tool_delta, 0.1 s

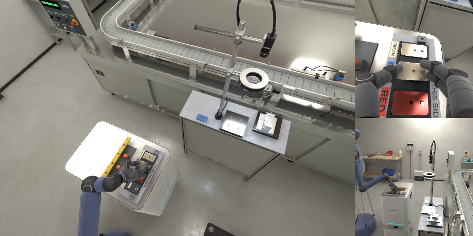R -293 1105 314, 36 76 54, 90 -13 -42, 45, tips 0 -36 175, 15 22 175, -15 40 178. Base. Camera 1111, -6 86 50, 100 7 0

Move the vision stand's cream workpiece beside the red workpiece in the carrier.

R501500498500500500485t500509498i500500500m500486497 B500500500
